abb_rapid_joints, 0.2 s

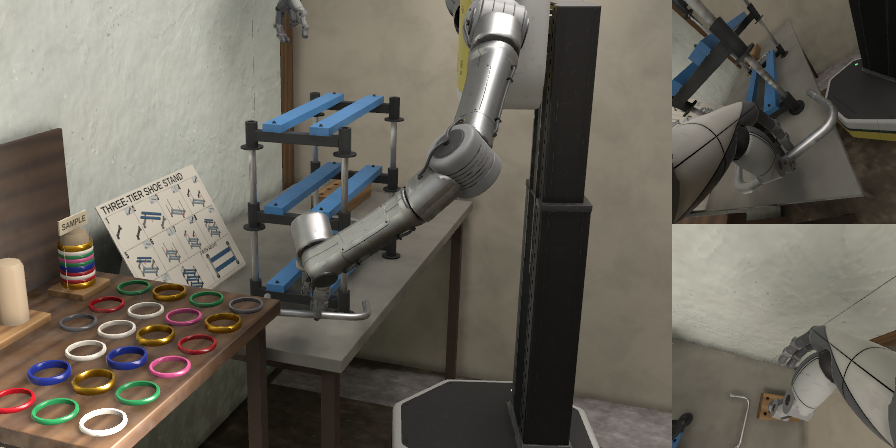R joints 121 92 -121 95 -87 69 -121, 572 -457 569, -18 13 -98, 78 -58 -22, 59, tips 12 13 134, 26 88 136, 7 88 135, -11 43 71. L joints 12 60 -47 75 -68 51 70, 436 367 78, 8 0 -100, 1 100 0, 9, tips 16 -37 134, 25 -64 135, 5 -62 136, -11 -47 60. Torso joints 827. Base. Camera 294 2029 809, 6 -95 -31, -100 -6 0
T_ROB_R: MoveAbsJ [121.4,91.8,-121.4,95.2,-86.7,69.3,-121.1], vmax, fine, tool0;
T_ROB_R: g_MoveTo 58.7;
T_ROB_R: Set_thumb [12.5,13.2,133.9];
T_ROB_R: Set_index [26.1,88.0,135.5];
T_ROB_R: Set_middle [7.3,88.3,134.9];
T_ROB_R: Set_ring [-10.6,43.2,71.0];
T_ROB_L: MoveAbsJ [12.1,59.8,-47.3,75.1,-67.5,50.7,70.3], vmax, fine, tool0;
T_ROB_L: g_MoveTo 9.3;
T_ROB_L: Set_thumb [16.4,-37.2,134.1];
T_ROB_L: Set_index [24.8,-63.5,134.8];
T_ROB_L: Set_middle [5.4,-61.8,135.5];
T_ROB_L: Set_ring [-10.7,-46.9,60.3];
Set_torso [826.8];
Set_base [0.0,0.0,0.0];

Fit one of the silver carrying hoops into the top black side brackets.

T_ROB_R: g_MoveTo 59.1;
T_ROB_R: Set_thumb [12.7,12.6,133.9];
T_ROB_R: Set_index [26.1,88.2,135.6];
T_ROB_R: Set_middle [7.3,88.4,134.9];
T_ROB_R: Set_ring [-10.6,43.6,70.5];
T_ROB_L: MoveAbsJ [10.1,64.8,-44.2,82.8,-66.6,50.8,65.1], vmax, fine, tool0;
T_ROB_L: g_MoveTo 0.0;
T_ROB_L: Set_thumb [17.3,-65.2,122.1];
T_ROB_L: Set_index [22.9,-50.2,129.4];
T_ROB_L: Set_middle [5.3,-45.4,127.0];
T_ROB_L: Set_ring [-10.7,-46.2,60.4];
